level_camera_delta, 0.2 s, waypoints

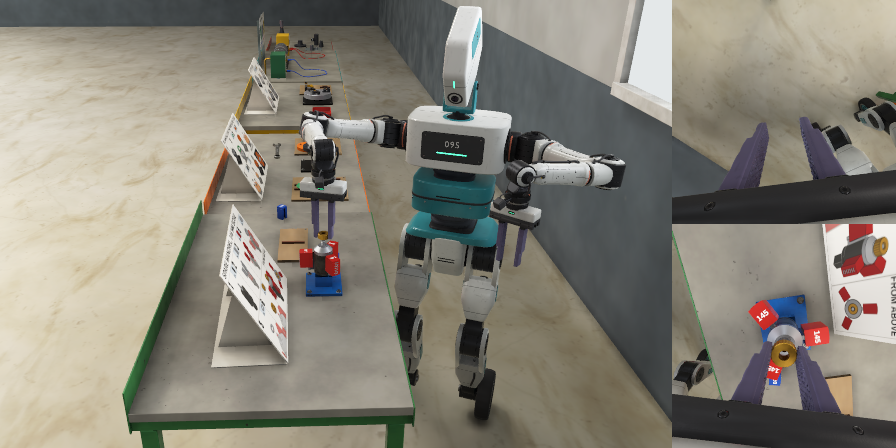R -35 810 1649, 0 100 0, -97 0 25, 32. L 494 841 1552, 0 100 0, -76 0 65, 43. Base. Camera 989, 0 43 90, 100 0 0

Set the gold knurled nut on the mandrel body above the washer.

R498504498500501500468 L500501499500500501500 B500500500
